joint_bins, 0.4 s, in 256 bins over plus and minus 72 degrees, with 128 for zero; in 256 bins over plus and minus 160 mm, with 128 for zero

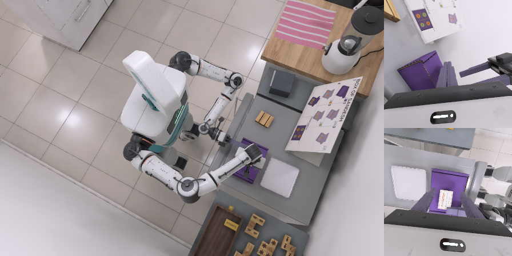R joints 107 14 -106 75 109 -83 -29, 520 -57 986, 0 0 -100, -100 5 0, 80. L joints 58 19 -107 113 -36 -100 -3, 507 23 953, 100 -4 -3, 2 -24 97, 0. Torso joints 367. Base. Camera 480 -330 2388, -20 23 -95, 91 40 -9

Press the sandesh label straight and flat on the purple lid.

128 128 128 128 128 128 128 160 128 124 129 125 129 128 127 0 128 128 128 128
